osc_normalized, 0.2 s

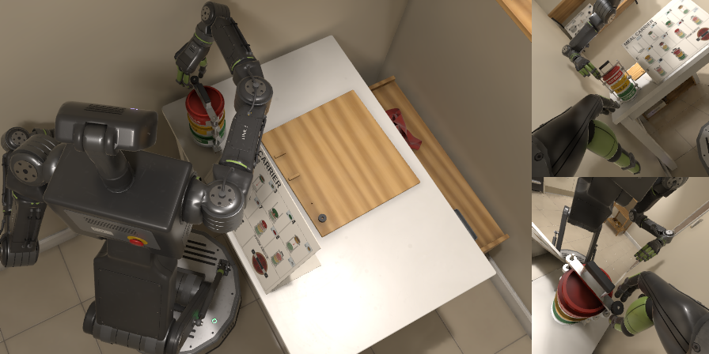R 498 8 226, -1 1 -100, -84 54 1, 32, tips 15 23 125, 24 70 125, 6 70 125, -10 40 66, -21 39 59. L 233 252 144, 21 -31 -93, -55 75 -37, 96, tips 15 12 123, 21 -106 124, 4 -106 125, -13 -107 122, -28 -104 102. Base. Camera -356 -372 1650, 39 6 -92, 24 -97 4

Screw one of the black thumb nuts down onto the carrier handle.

[0.000, -0.003, 0.000, 0.000, 0.000, 0.000, 0.42, -0.001, 0.025, 0.000, -0.001, -0.020, 0.000, 0.000, -0.018, 0.000, 0.000, 0.000, 0.000, 0.000, 0.000, 0.000, 0.000, -0.003, 0.001, 0.000, 0.000, 0.000, -1.00, 0.000, 0.000, 0.000, 0.000, 0.000, 0.000, 0.000, 0.000, 0.000, 0.000, 0.000, 0.000, 0.000, 0.000, 0.000, 0.000, 0.000, 0.000]
